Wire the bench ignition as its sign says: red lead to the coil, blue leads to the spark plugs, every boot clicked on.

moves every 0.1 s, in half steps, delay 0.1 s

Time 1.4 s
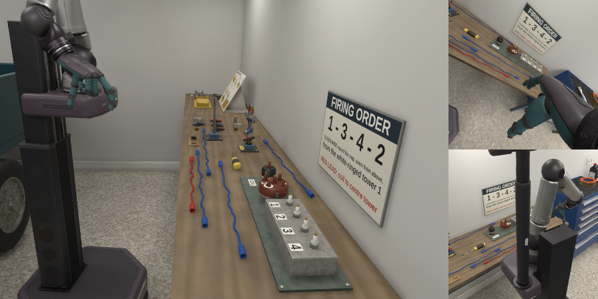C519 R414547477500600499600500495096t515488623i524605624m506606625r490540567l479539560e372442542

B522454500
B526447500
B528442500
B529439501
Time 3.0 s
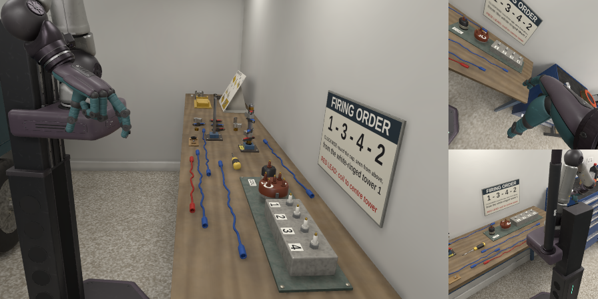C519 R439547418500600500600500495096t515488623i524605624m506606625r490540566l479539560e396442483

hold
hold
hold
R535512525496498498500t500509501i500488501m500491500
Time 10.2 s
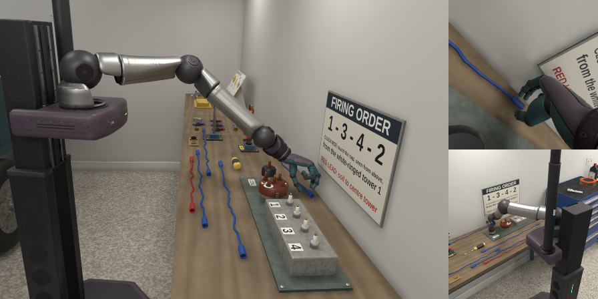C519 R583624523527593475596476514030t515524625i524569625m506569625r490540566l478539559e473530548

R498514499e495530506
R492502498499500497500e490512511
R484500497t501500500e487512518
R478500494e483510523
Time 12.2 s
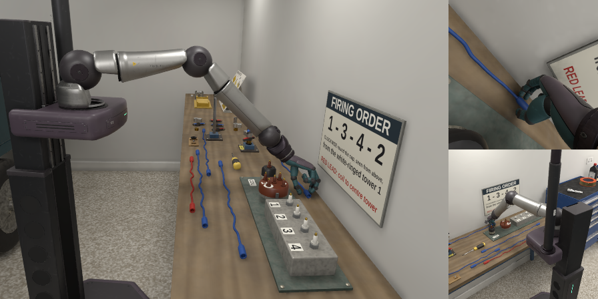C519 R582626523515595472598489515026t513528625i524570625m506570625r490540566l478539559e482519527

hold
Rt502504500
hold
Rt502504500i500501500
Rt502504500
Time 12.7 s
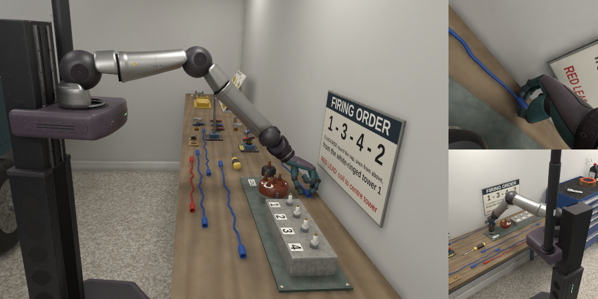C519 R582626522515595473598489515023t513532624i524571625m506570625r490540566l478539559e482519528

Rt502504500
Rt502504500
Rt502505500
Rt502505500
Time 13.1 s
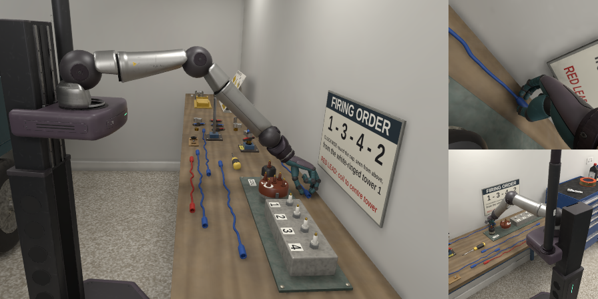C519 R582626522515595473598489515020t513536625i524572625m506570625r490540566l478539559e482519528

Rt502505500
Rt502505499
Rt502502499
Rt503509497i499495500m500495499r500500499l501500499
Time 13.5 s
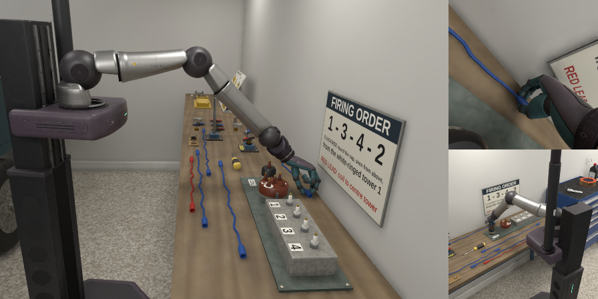C519 R582626522515595473598489515016t513540624i524572625m506570625r490540566l478539559e482520528

Rt504520492i499489498m500489497r500500497l501500497
Rt505529486i498484496m500485495
Rr500500497l501500497
Rr500500497
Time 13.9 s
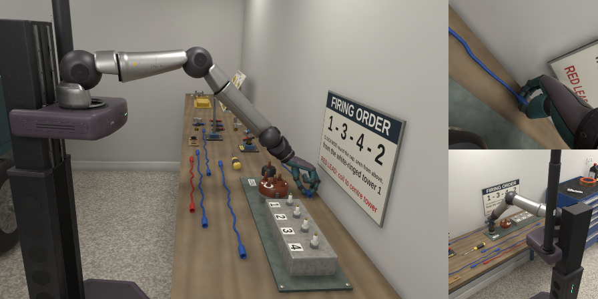C519 R582626522515595473598489515011t514543623i523569625m507568625r490540563l479539556e482520528

Rr500500497l500500498
Rr500500497l500500498
hold
Rr500501497l500501498
hold
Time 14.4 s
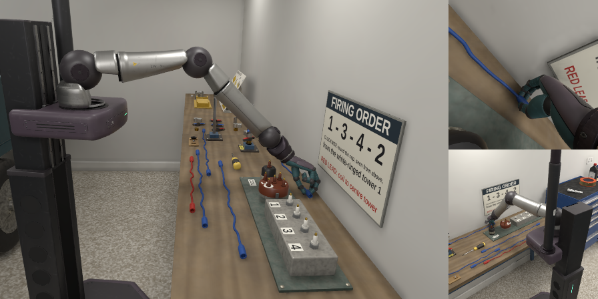C519 R582626522515595473598489515011t514543623i523569625m507568625r491540558l479540553e482520528

hold
R497472496505500498500r499501499l500501499
R497444496513500495500
R496416494525502490500t504523489i499488497m499488496r500501499l500501499
R491410487533502487500t503518492i499491497m499491496r500501499l500501499
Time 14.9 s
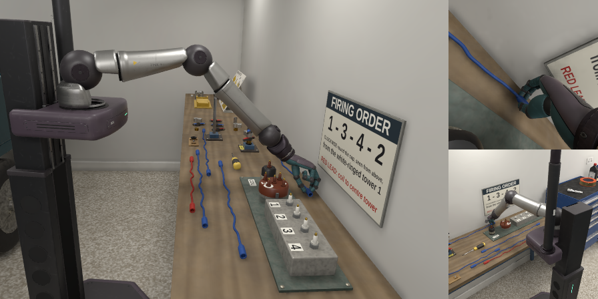C519 R582621522517596477598486514010t514543623i523569625m507568625r490541557l478541552e480514530

R485414475538504485500
R482420458541506484500r500502499
R477432441541510484500t503518492i499490498m500491497
R473444425541512484500
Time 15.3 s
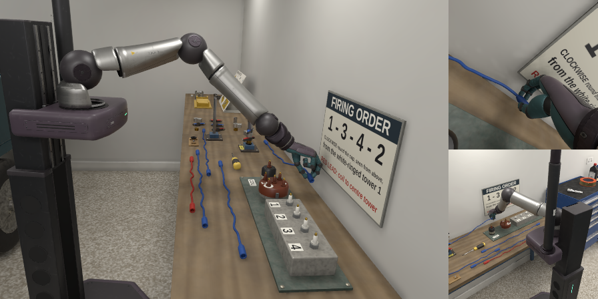C519 R580607519525597498597475507011t514543623i524570625m506568624r490543556l478542551e476508538

R468452418541514484500
R467454416543514483500t503519491m500490497
R466456418543512483500t503518492
R466458418543512485500t503519491
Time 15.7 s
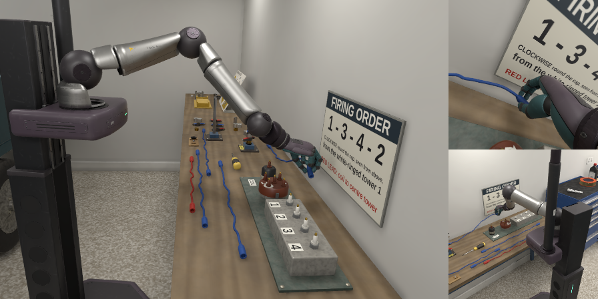C519 R576598506535592519594466492011t514543623i524570625m507568625r490543556l478542551e477503532

R466462418543512485500t502518492
R466462418542514486500t503519492m499490497
R466468418542516486500t503518492
R466472418541518488500
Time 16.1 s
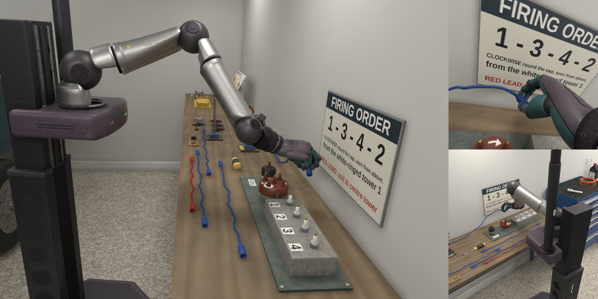C519 R570592493545581537589461476011t514543623i524569625m506568625r490543556l478542551e479499520

R465480419543518489500
R467484420542520491500
R467490420542520491500
R467494420541522493500
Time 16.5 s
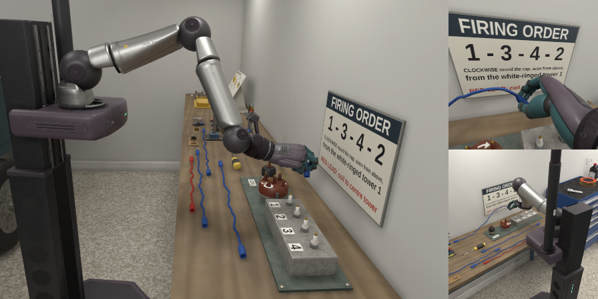C519 R565588480555567550583464457011t514543623i524569625m506568625r490543556l478542551e481498508

R466498422542522495500
R466498422542522495500
R466500422540522495500
R466502422539524496500
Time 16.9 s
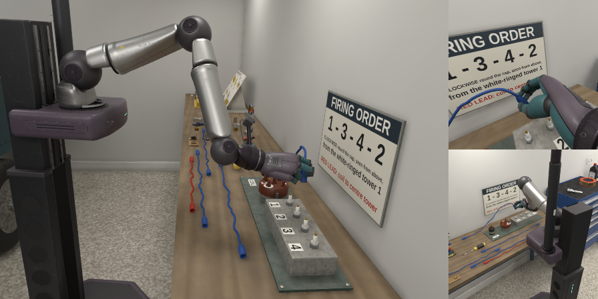C519 R560587467564552556575474439011t514543623i524569625m506568625r490543556l478542551e481499496

R467504425539524496500
R471506431539522496500
R483524452537520497500
R498540477531518499500
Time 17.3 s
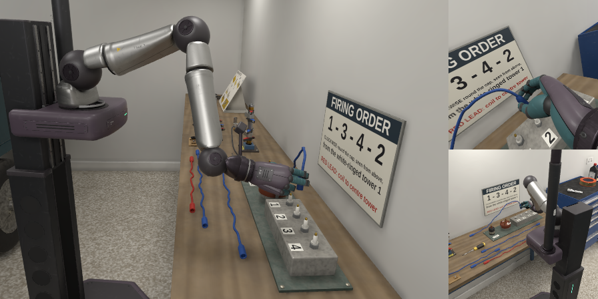C519 R555587454573537557565488425011t514543623i524569625m506568625r490543556l478542551e481500486

R507548499523514502500e505532476
R510542507514510502500e501524474
R506526507508506502500e498512477
hold
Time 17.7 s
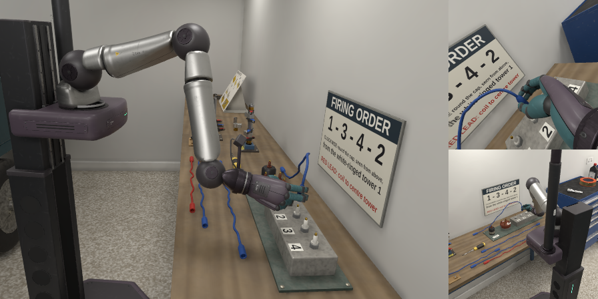C519 R557594453577530556559499419011t514543623i524569625m506568625r490543556l478542551e481505481

hold
hold
hold
hold
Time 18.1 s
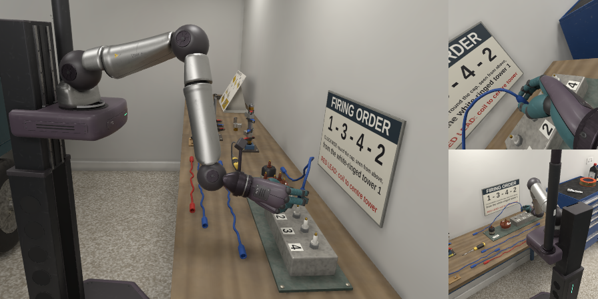C519 R557595453578529555558500418011t514543623i524569625m506568625r490543556l478542551e481505481

hold
R499498502
R499496502
hold
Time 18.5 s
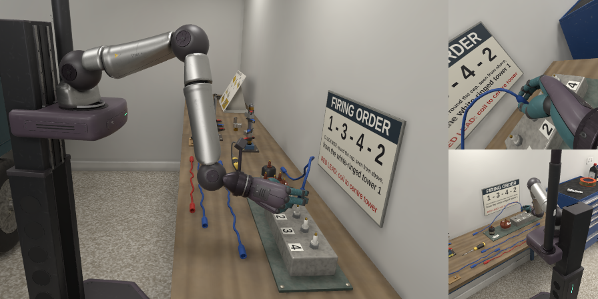C519 R557595453578530555558500419011t514543623i524569625m506568625r490543556l478542551e481505481

hold
hold
hold
R496502505501500498500t502517492m500491497
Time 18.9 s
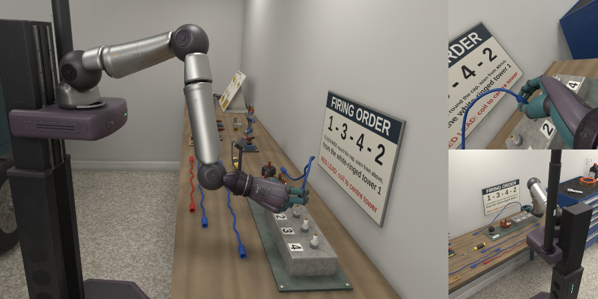C519 R557595453578530555558500419011t514543623i524569625m506568625r490543556l478542551e481504481

R494504508
R492508512502500496500
R494508513e500510487
R494512508e497508479
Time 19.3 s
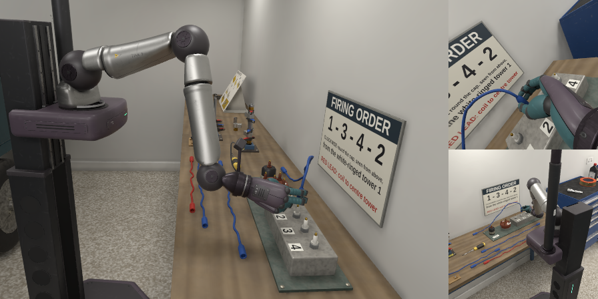C519 R556596455578528556558500418011t513542623i524569625m506568625r490543556l478542551e481505481

R496516505501500498500e495508473
R497520501e496516471
R499520502e497518474
R498516499e495512473
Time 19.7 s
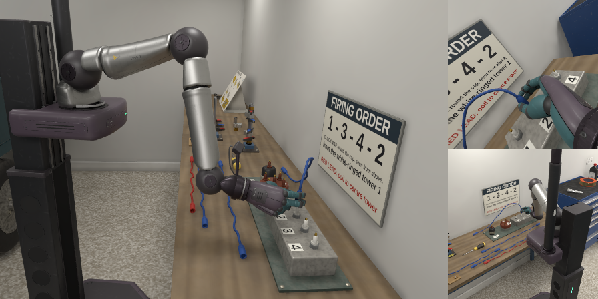C519 R556599456578527556558500418011t513542623i524569625m506568625r490543556l478542551e480507476

Re493504477
hold
Rt504518493
Rt504521491i499490497m499489496
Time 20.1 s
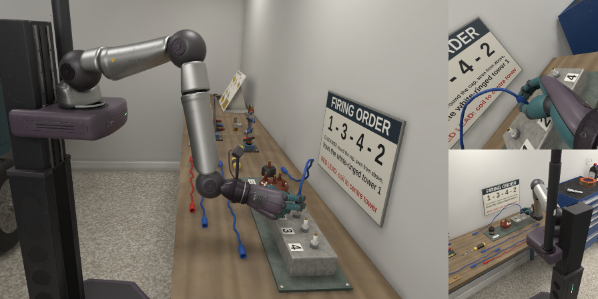C519 R556601456578527556558500418011t513542623i524569625m507568625r490543556l478542551e479508473

Rt504523489i498488496m499488495
Rt505526487i498487496m499486495
R497500501t506531483i498484495m499484494
R496504503t509544469i497475491m499476489r499500501
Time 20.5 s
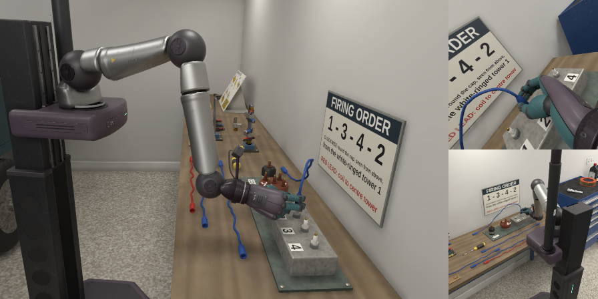C519 R556601456578527556558500418010t513543623i524568625m506568625r490543556l478542551e479508473

R496510505t510545467i496474490m499475488
R497514507e501512494
R497518507t510544467m500474487e498514486
R494520508i498473489r500500499e495514478
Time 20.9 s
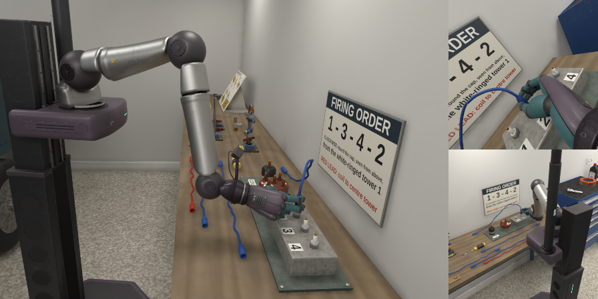C519 R556602456579527555558499418008t512545623i522569625m503568624r489543556l478542551e479509472

R491522509e495516478
R493526510e498516486
R495526511e501516494
R495524511
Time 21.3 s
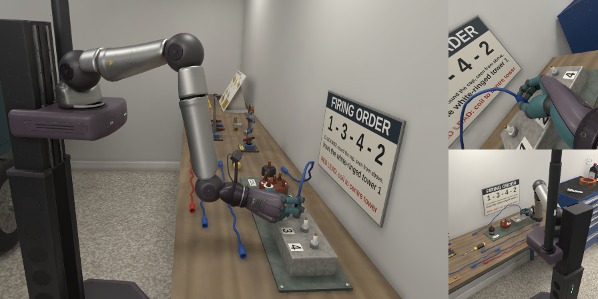C519 R556604456579527555557498418008t515545623i528568625m504568625r490543556l478542551e478511469

R495518511
R495518511
Rt508545465i493475490
hold
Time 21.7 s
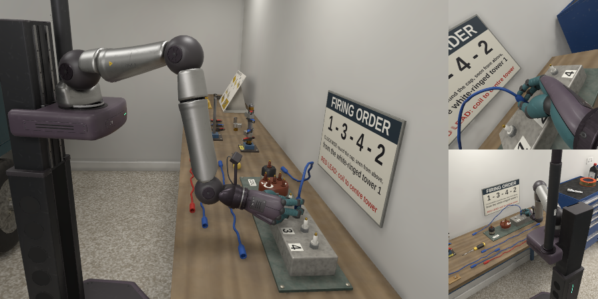C519 R556604456579526555557498418008t516545623i528568625m504568624r490543556l478542551e478512469

hold
hold
hold
R497504507501500503500t503525486i496486496m501486495
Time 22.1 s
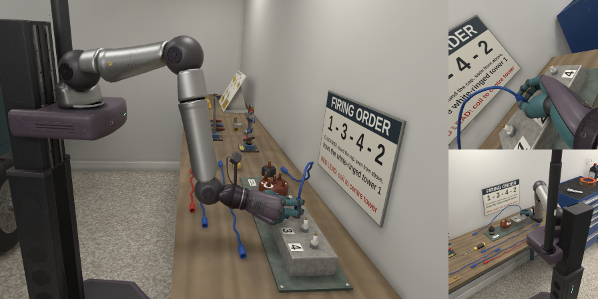C519 R556604456579526555557498418008t516546622i527569625m504568625r490543556l478542551e478512469

R496496503500500500500t500499500i500499500m500499500
R497494501t500498500i500502500m499502500
Rt500496500i501503500m499503500
R499494502
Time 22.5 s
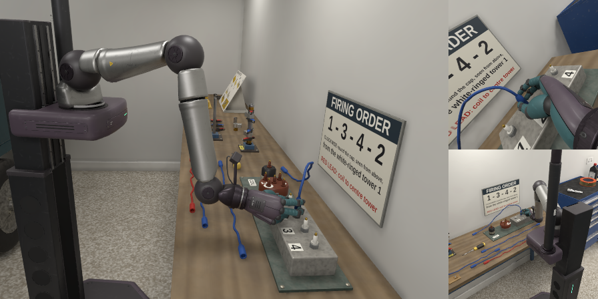C519 R556604456579526555557498418015t516542623i528573625m504572625r490543556l478542551e478511469

hold
Ri500499500
Ri499496500
Ri499493500
R495496497t500491501i499497500m500503500r500499502l500499501
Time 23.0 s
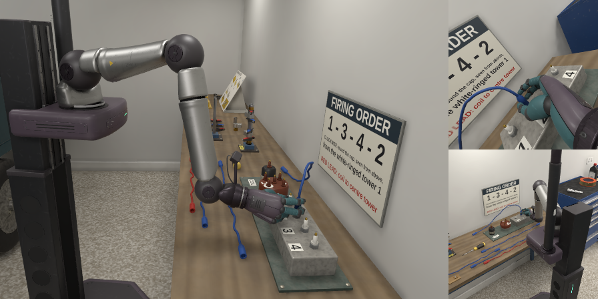C519 R556604456579526555557498418016t516541623i527571625m504573625r490543556l478542551e478511469

R479480488497498501500t500486501i497498500m501500500r500498504l500498504
R460462477492492503500t500487501m502497500r501497505l501497504
R447446477482484505500t500492501i497498500m502495500r500499506l501499505
R444442491477476507500t500496501i499500500
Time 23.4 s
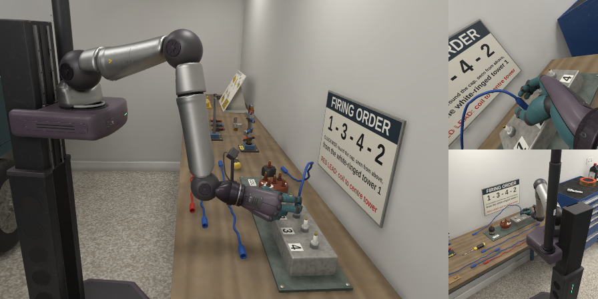C519 R551599453577530557560495420028t515527624i524569625m506571625r490540561l478539555e476505468

R460448539472472509500r500500504l500500503
R480456585472472509500r500500502
R497462620472472509500t500499500r500500502l500500502
R504464632472472507500r500500501
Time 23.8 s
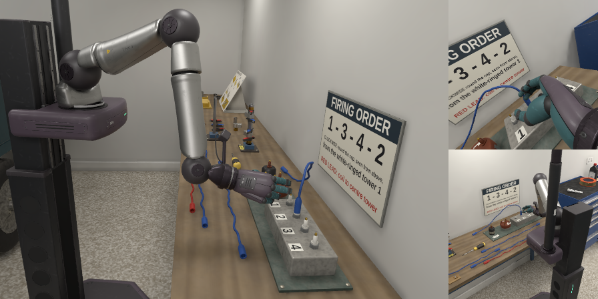C519 R546592464565543562573487433029t515525625i524569625m506569625r490541565l478539559e475494475

R504466632472472507500l501500501
R504468632472472507500
R507472631472472509500
R512478634472472509500
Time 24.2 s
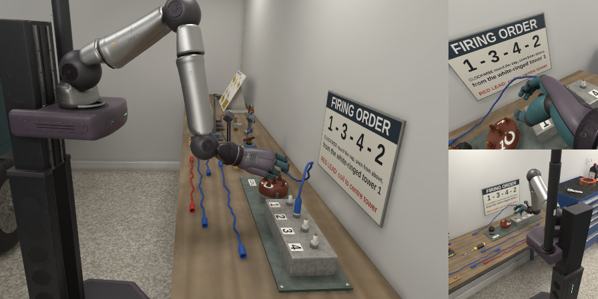C519 R546587487553557563583480448030t515524625i524569625m506569625r490541566l479539559e474484490

R518490635474472508500
R524500633474474508500
R532512630474474508500
R535520627474474508500
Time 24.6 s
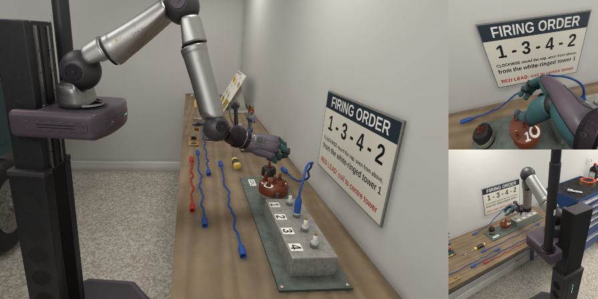C519 R550587510540569561591478466030t515524625i524569625m506569625r490541566l479539559e472480504

R541532623474476508500
R544540618475476506500
R547544615477478507500
R549546616477478507500
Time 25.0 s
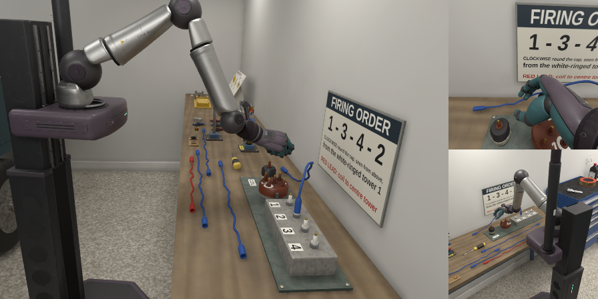C519 R558595533526580554596479485030t515524625i524569625m506569625r490541566l479539559e474485516

R550548614477478507500
R549548616478478505500
R548548613478478505500
R546548613478478505500
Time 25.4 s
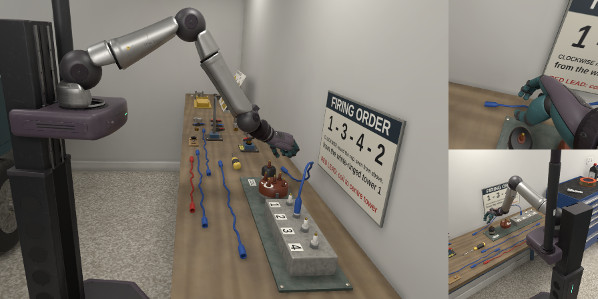C519 R567604553516588545598482501030t515524625i524569625m506569625r490541566l479539559e477494525

R538550589477478507500e528570493
R527552564480480506500
R519548535480482504500e525562474
R511540519483486503500e517552492
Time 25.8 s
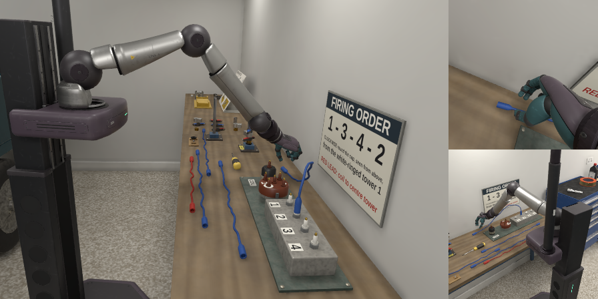C519 R572613564508593535598486515030t515524625i524569625m506569625r490541566l479539559e481506523

R505530509488488501500e507538508
R499518502493494501500e502522510
hold
hold
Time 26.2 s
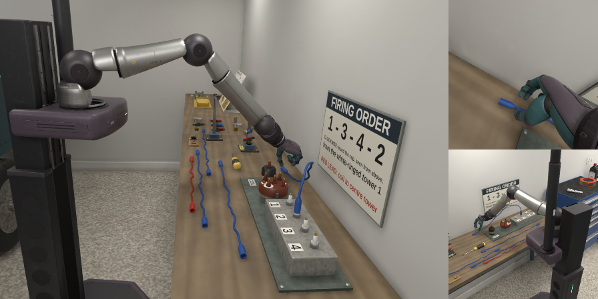C519 R572617565506595531597488519030t515524625i524569625m506569625r490541566l479539559e482510524

hold
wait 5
R495498496
hold
hold
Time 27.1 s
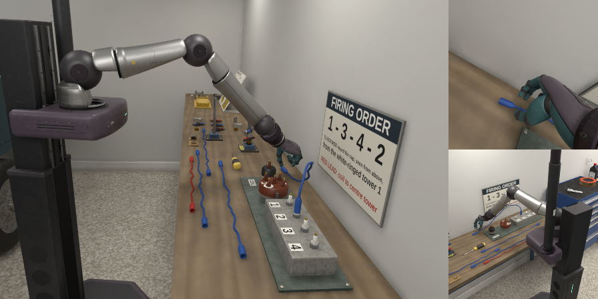C519 R572617565506595531597488519030t515524625i524569625m506569625r490541566l479539559e482510524

hold
R498520510508494497500
R501540522513490495500
R500554529513492495500
